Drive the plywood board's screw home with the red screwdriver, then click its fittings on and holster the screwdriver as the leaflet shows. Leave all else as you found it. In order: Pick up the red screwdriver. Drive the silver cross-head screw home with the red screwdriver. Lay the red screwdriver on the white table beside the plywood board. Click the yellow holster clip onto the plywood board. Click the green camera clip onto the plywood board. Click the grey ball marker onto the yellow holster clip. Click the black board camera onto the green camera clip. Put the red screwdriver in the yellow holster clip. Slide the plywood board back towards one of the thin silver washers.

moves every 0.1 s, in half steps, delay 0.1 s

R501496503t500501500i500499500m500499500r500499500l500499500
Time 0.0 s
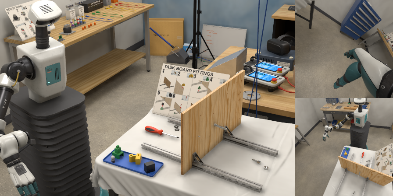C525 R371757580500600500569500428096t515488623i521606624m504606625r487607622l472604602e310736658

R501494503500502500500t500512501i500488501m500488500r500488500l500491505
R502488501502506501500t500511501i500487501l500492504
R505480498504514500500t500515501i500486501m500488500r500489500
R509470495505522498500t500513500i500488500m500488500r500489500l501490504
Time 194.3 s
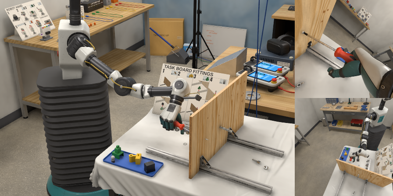C525 R517744667498600495446495416000t553516619i518528574m505534567r491534562l476537553e462709730

R508494511530508483500
R508494511530510483500
R508494511530508483500
R508494511531508481500
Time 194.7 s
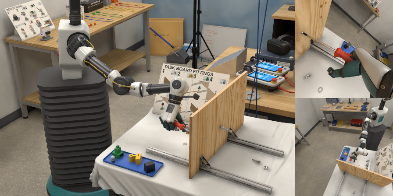C525 R519743669509599510443513419000t553516619i518528574m505534567r491534562l476537553e461707726

R508492511531508481500
R506492510531510481500
R507490508530508483500
R507490508530508483500
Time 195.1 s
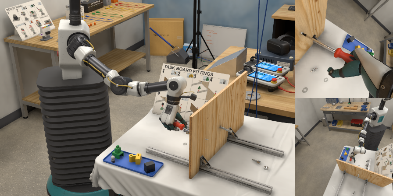C525 R521743671522594525441533427000t553516619i518528574m505534568r490534562l476537553e458705722

R509488509531508481500
R507488508531510481500
R507488508531510481500r500502494
R506486505531508481500
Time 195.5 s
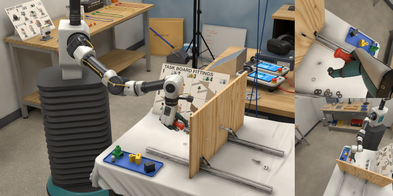C525 R523741674536584540442554439000t553516619i518528573m505534568r490535563l476537553e455703717

R506486505532508480500r501502493
R505486504532508480500
R506486505531508481500
R505486504531508481500
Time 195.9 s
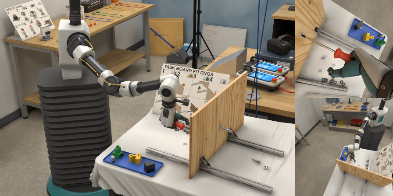C525 R525739675549571551447571453000t553516619i518528573m505534568r490534562l476537553e451701711

R505486504531510481500
R503486504531510481500
R504484502531510481500r500504497
R504484502530510479500i500500499
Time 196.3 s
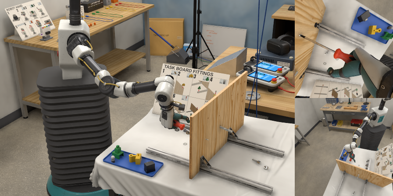C525 R527736676559555559453583470000t553516619i518528573m505534568r491534562l476537553e446699707

R502486501530510479500
R502486501529508481500
R503484499531508481500r500502494
R503484499531510481500r501502493
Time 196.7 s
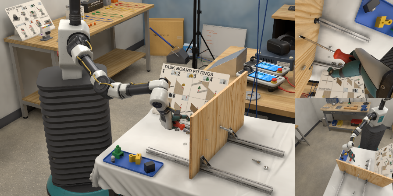C525 R528734676569536563464592487000t553516619i518528573m505534569r490535563l476537553e441697703

R503486499531510481500
R500486500529510481500
R499484497529508481500r500503496
R499484497522506477500
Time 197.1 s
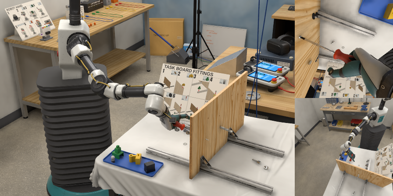C525 R529730676576516563475597506000t553516619i518528573m505534569r490534562l476537553e438696700

R499482497514506476500r501503495
R498486499506504483500
R497490501r502502493
hold
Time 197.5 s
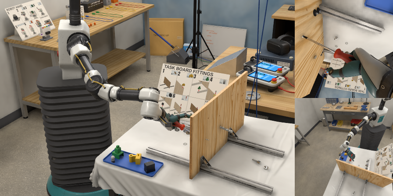C525 R530728676580501561487598515000t553516619i518528573m505534569r490535563l476537553e432695697

hold
hold
hold
hold
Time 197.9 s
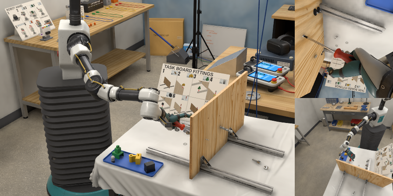C525 R530728676580499561488598516000t553516619i518528573m505534568r491534562l476537553e432695697

R499494502501500498500
hold
hold
R497496501
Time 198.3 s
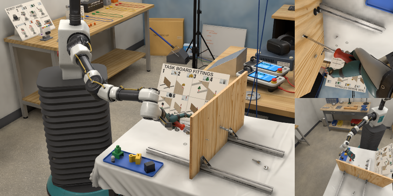C525 R530727676580499561489598516000t553516619i518528573m505534568r491534562l476537553e432695697

hold
hold
hold
hold
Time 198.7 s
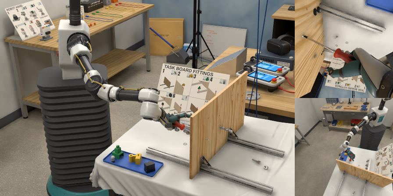C525 R530728676580499561489598517000t553516619i518528573m505534568r491534562l476537553e432695697

hold
hold
R497498501486496507500
R496504503468490516500
